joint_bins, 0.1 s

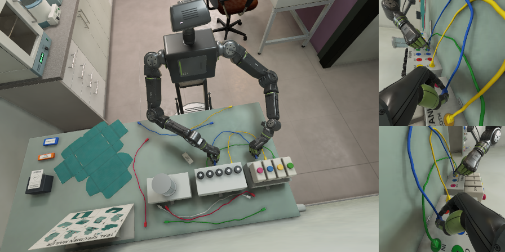R joints 46 13 -61 77 40 -38 -52, 593 49 53, 69 0 -73, 1 100 0, 1, tips 16 36 124, 16 59 125, 7 45 62, -10 43 56, -22 42 50. L joints 39 51 -46 73 105 -42 -116, 596 313 54, 69 2 -72, -1 100 2, 1, tips 17 -36 124, 17 -59 124, 7 -45 63, -10 -43 56, -22 -42 51. Torso joints 460. Base. Camera 845 -65 1175, -42 -1 -91, 14 99 -7

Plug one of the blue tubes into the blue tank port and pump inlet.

129 128 127 126 131 129 126 0 128 128 128 128 128 128 128 128 128 128 128 128 128 128 128 129 126 129 124 130 124 123 0 127 128 128 128 128 128 128 128 128 128 128 128 128 128 128 128 128 128 128
